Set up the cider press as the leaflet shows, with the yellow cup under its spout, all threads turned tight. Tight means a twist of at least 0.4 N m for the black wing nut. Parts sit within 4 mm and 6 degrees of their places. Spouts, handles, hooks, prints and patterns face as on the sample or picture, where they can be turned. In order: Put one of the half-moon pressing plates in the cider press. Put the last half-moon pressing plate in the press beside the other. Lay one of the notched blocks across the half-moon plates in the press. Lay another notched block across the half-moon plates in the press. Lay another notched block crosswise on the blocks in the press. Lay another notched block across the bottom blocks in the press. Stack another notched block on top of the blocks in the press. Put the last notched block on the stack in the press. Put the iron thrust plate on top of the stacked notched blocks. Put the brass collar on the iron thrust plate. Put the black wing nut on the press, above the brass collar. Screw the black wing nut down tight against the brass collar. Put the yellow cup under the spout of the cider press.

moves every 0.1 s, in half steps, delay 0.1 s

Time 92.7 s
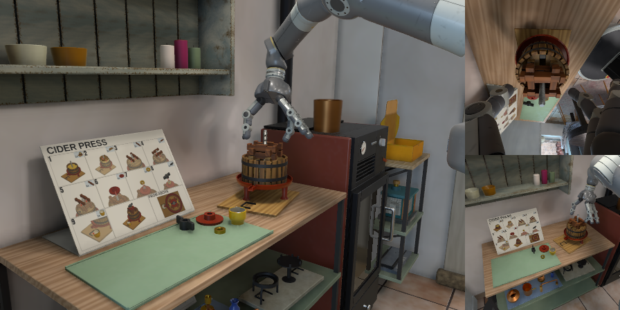C512 R525544541486595471588498453105t500431676i530624657m500560678r470624657e562453469

R442522420518512487500t500510500m500488495
R442534423518510487500t500506500m500488491e460524398
R443544427518510487500t500506500m500487484e462538401
R446550428518508487500t500507500m500488487e466546408
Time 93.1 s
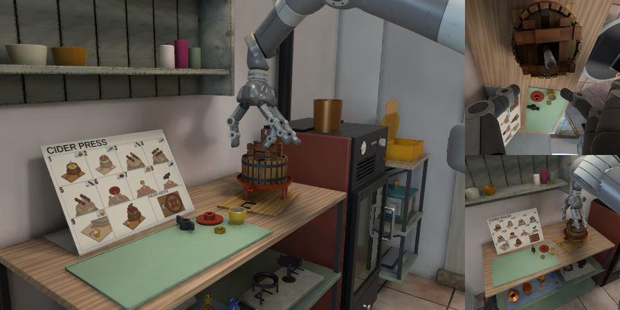C512 R513548524493599485583498445076t500444676i530625657m500543673r470625657e553453446

R449554431518508487500t500511493m500491492
R450558432517508486500t500511489m500497497
R451560434517508486500t500512484m500498499
R453562435517508486500t500512487
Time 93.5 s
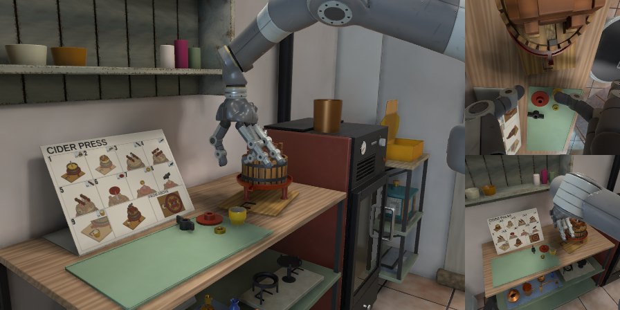C512 R501560508503600499579497439052t500455671i530625657m500531660r470625657e547465427

R454562437517508486500t500509493
R456564440515508487500t500500504i500499501m500495498r500499501
R459562446514506488500t500493505i500500499m500499500r500500499
R468550456512506490500t500499498
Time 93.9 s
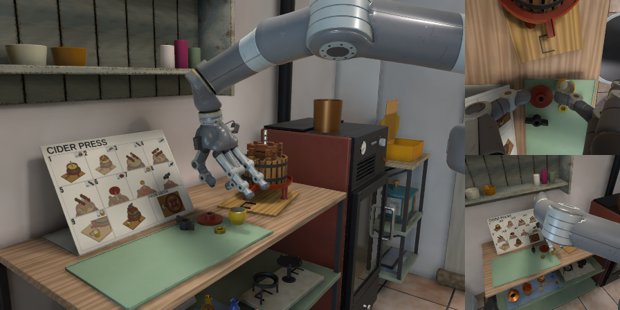C512 R491574495514598511574496433039t500467659i530625657m500529660r470625657e544481415

R477536470508504493500t500503496i500501499
R489518484503502497500i500503497r500503497
hold
Rt500503499i500504496r500503497
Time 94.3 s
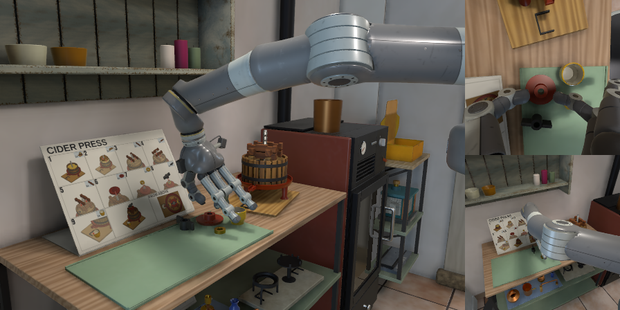C512 R486582488521596517572497430040t500466659i530621660m500529660r470620661e543491413

hold
R500504500
R501518502r500503497
R501532502t500504500i500504497m500496500r500506494
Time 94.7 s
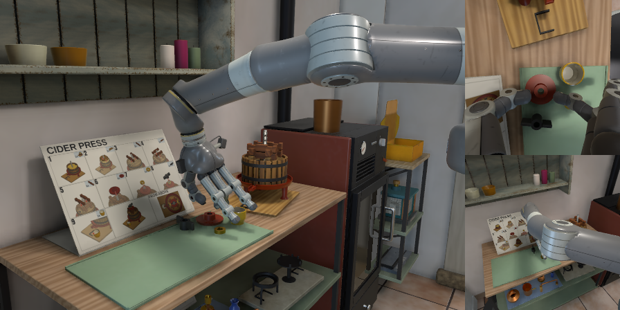C512 R486582488520597516572497431037t500468658i530621660m500529660r470619662e543490413

R500538503t500505500m500495500
R498534501m500495500r500507494
R501520502t500504500m500495500
Rm500495500
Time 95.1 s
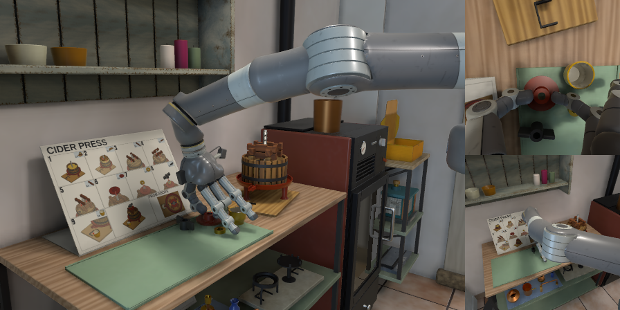C512 R486590488521597516572496431029t500472658i530624658m500525660r470620662e543495414

R502502499t500502500m500501500
Rt500499500m500497499r500501499
Rt500502498i500495504m500491496r500498502
R500502500t500505497i500493506m500486493r500494505
